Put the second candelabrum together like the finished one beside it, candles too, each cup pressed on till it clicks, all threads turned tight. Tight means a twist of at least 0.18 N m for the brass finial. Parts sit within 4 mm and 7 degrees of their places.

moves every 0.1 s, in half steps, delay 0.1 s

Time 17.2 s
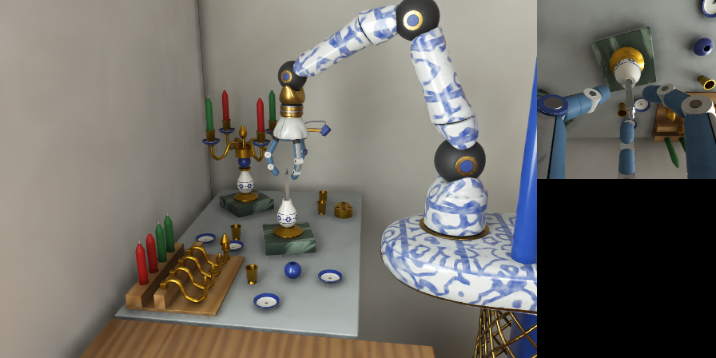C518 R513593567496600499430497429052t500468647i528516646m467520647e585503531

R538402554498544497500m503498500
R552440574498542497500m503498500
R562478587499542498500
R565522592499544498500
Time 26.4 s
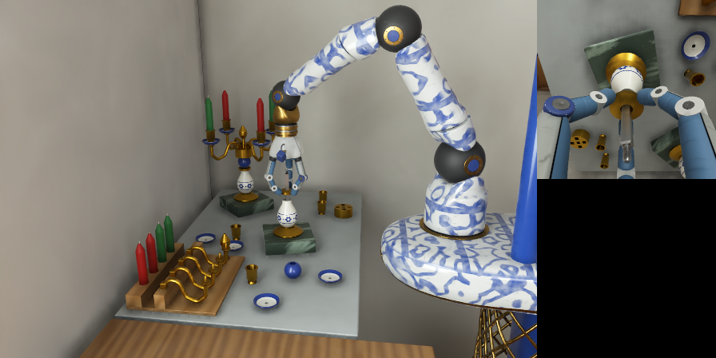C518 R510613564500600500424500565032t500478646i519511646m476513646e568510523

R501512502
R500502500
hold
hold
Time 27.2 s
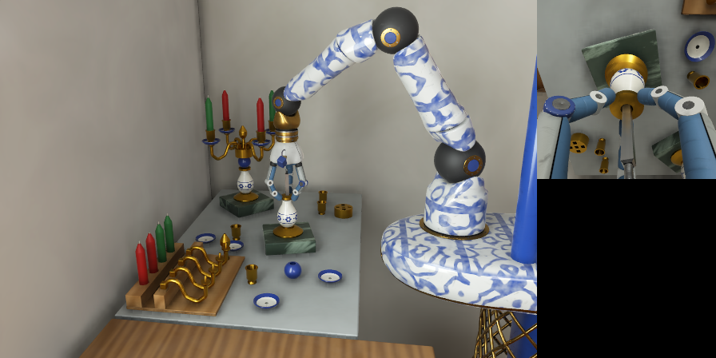C518 R510615564499600500424500565034t500477646i520511646m475514647e567510523

R500472500t500498499i501501499m499501499
R500446500500498500500t500497500i502501500m498501500
R501416497500486500500t500491500i508504500m494504500
R501394490500474500500t500490501i509505501m494504500
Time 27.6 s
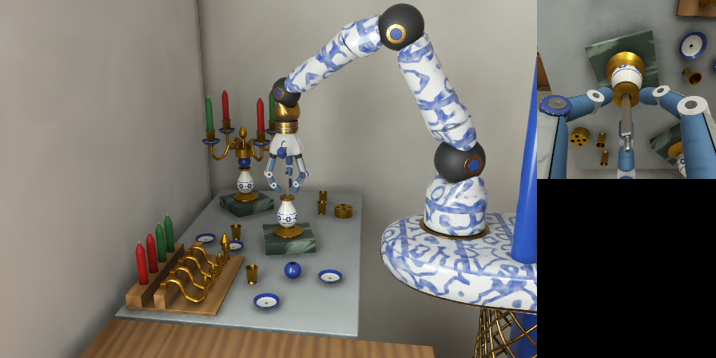C518 R510605563499600500422499562040t500473646i522513646m473515647e573508523

R500386477500460500500i508505501m496503500
R502396464499452498500m499501500
R502434448501454497500
R503480433501460497500
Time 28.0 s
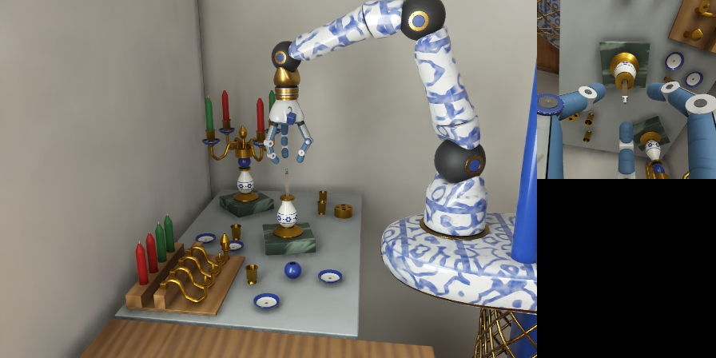C518 R510584557499600500407499536054t500465647i530517647m469518646e583503524

R502532420499456498500
R503570417500448500500
R502594420500442500500e488506475
R502604425500442500500
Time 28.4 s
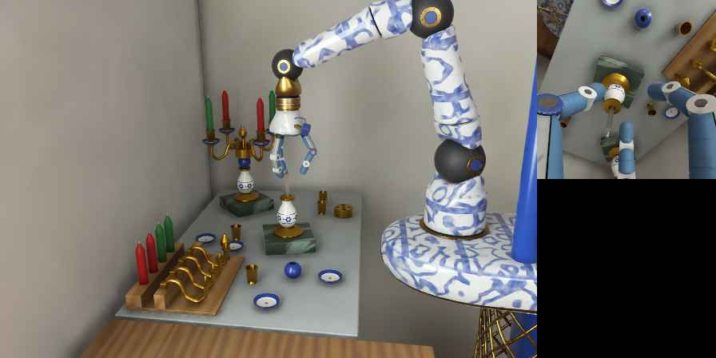C518 R511596540500600500400500501054t500465647i530518647m469518646e584503521

R504608431500444500500
R504608435500444500500
R502608436498446501500
R501604439498452501500
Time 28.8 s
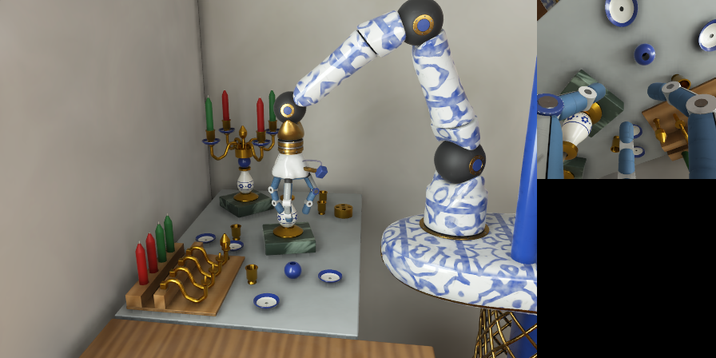C518 R511619526500600501408501461054t500465647i530518647m469518646e575507515

R502586452498468501500
R502562468498486501500
R502532483498496501500
hold
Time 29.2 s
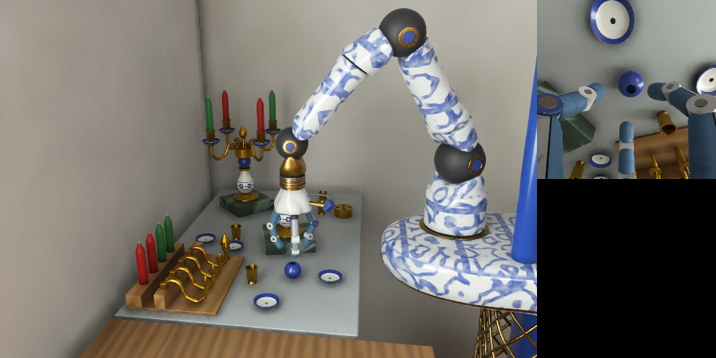C518 R511633518500600500415500448054t500465647i530518647m469518646e568512512

R500500500
hold
R500502500
R502518496
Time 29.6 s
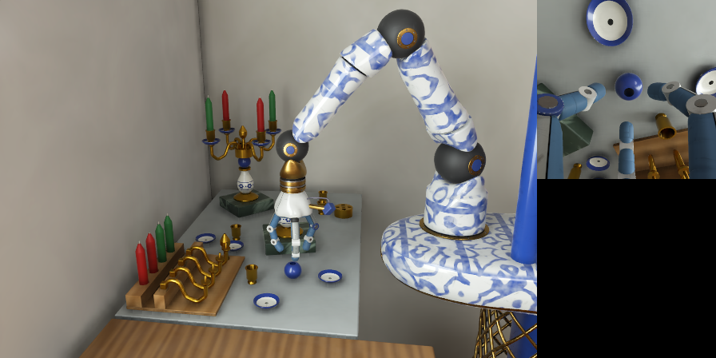C518 R511634518500600500415500448054t500465647i530518647m469518646e567512512

R503536494503500501500
R501548495
R500548496
R500540500
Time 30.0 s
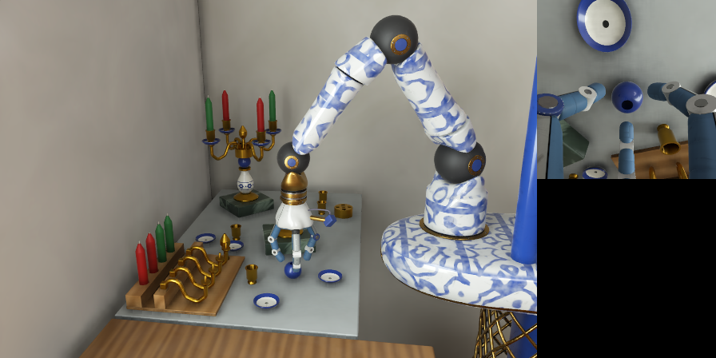C518 R512643517500600501415501447054t500465647i530518647m469518646e562516510

R501528502
R500514500
R500504500
hold
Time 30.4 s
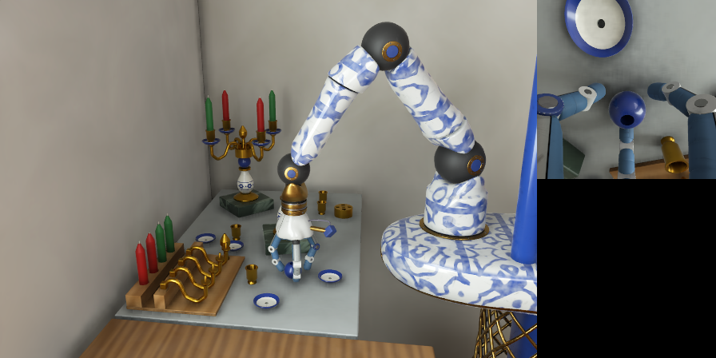C518 R512646517500600501415500447054t500465647i530518647m469518646e559518510

hold
Rt500505500i495497500m504498500
hold
Rt500505500i495497500m504498500
Rt500505500i495497500m504498500
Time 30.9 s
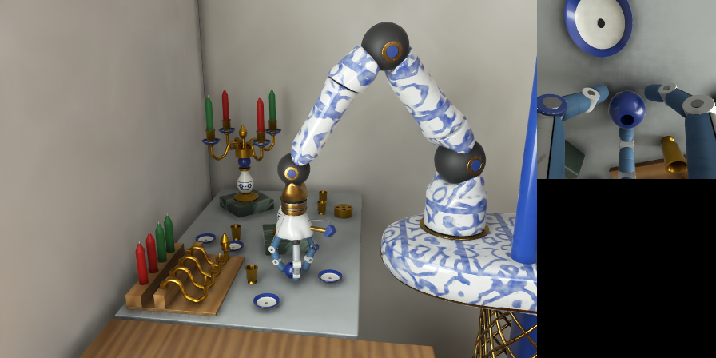C518 R512646517500600501415500447045t500470647i526515647m472516647e559518510

Rt500505500i495497500m504497500
Rt500505500i495497500m504497500
Rt500505500i499499500m501500500
Rt500501499i498499499m502499499
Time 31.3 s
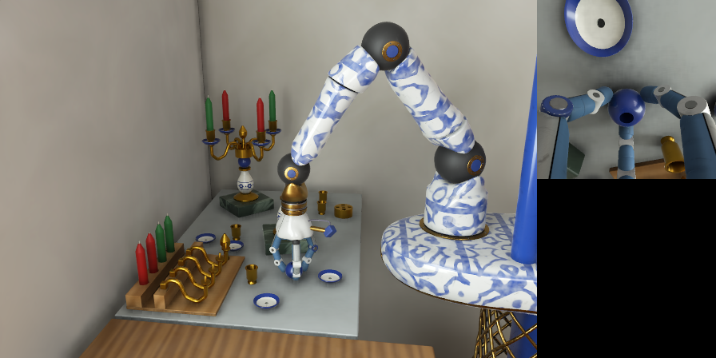C518 R512646517500600501415500447038t500475647i523513647m474515647e559518510

Rt500505498i491495496m509496497
Rt500510496i484491493m515491494
Rt500513495i482490491m518490492
Ri483491492
R499488503
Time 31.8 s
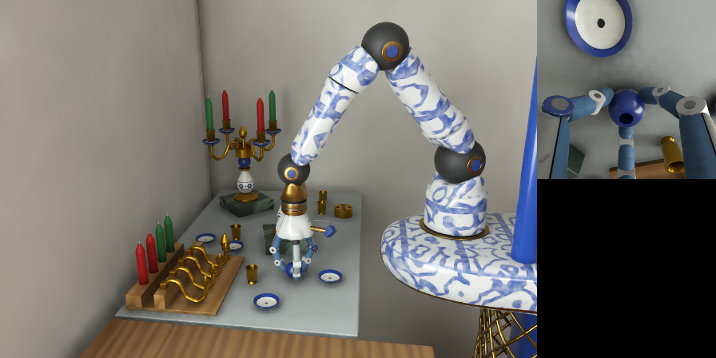C518 R512646517500600501415500447034t500476646i521512646m476513646e559518510

R499466503
R501440513
R500416528500502500500
R497400543e557462522
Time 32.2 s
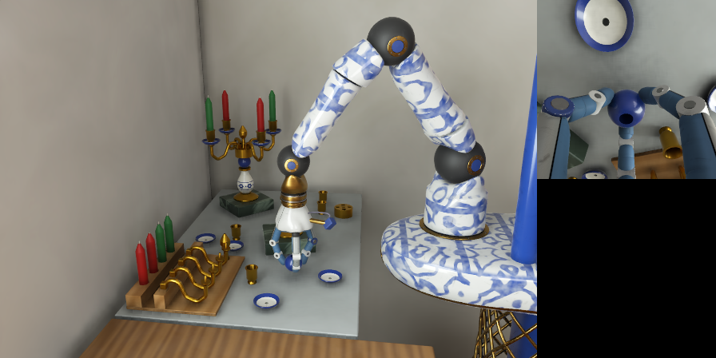C518 R512638519500600501415500448034t500476646i521512646m476513646e567512512

R496392553e559464526
R498392559
R498392564500502500500
R497394567
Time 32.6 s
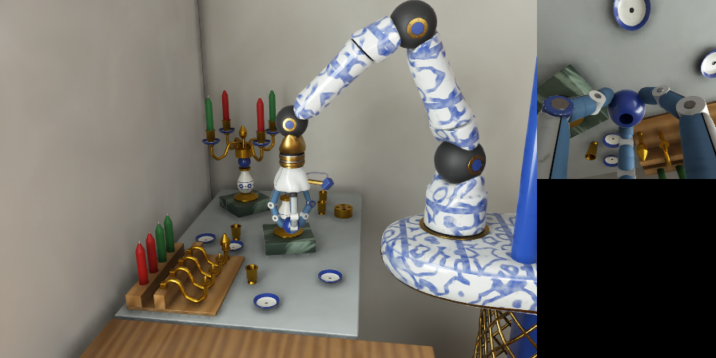C518 R511616530499600500414500449034t500476646i521512646m476513646e579505519

R496396569502502499500
R496398572
R496402576501502497500
R495410579
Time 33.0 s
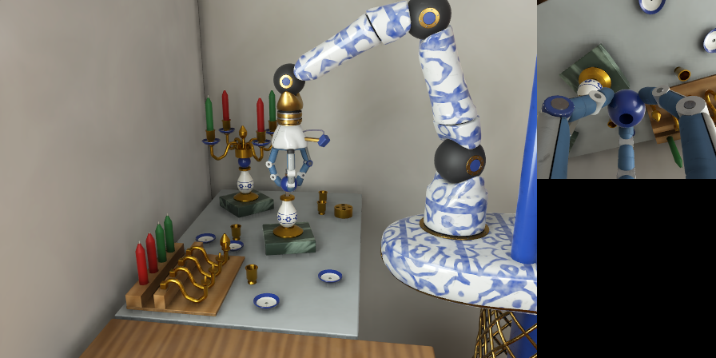C518 R511594545499600501413500450034t500476646i521512646m476513646e585503524

R496422584500502500500i483493493
R497446574
R496478556
R497500534
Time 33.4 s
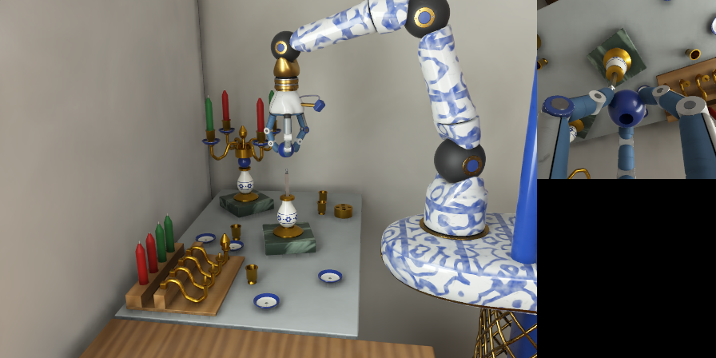C518 R510580560500600500413500451034t500476646i521512646m476513646e583503527

R497504515
hold
hold
R504526502503500501500
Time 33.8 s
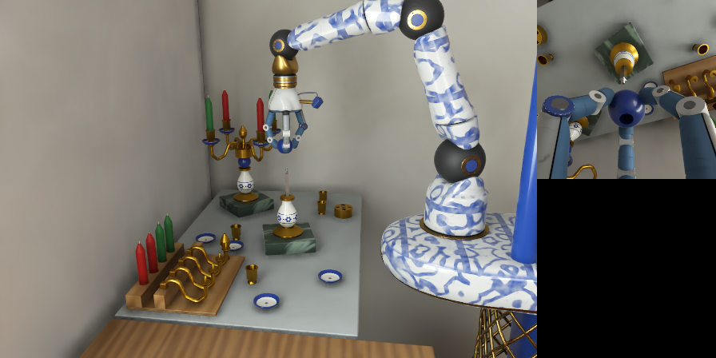C518 R510581563500600500413500451034t500476646i521512646m476513646e582504527

R507550508
R507558508503500501500
R505552504503500501500
R503544501
